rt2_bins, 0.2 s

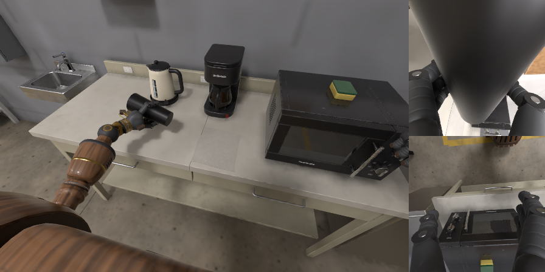R 436 -370 400, 0 0 -100, 0 100 0, 126, tips 0 -75 145, 23 74 147, 0 74 147, -23 74 147. L 731 416 135, 91 -40 -13, 3 -23 97, 67, tips 0 44 144, 23 -39 146, 0 -40 146, -23 -41 146. Camera 129 21 663, 68 17 -71, 25 -97 0

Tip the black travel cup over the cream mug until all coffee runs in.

0 128 128 128 128 128 128 0 128 128 128 128 128 128 128 128 128 128 128 128 128 129 130 120 129 128 149 128 128 128 128 128 128 128 128 128 128 128 128
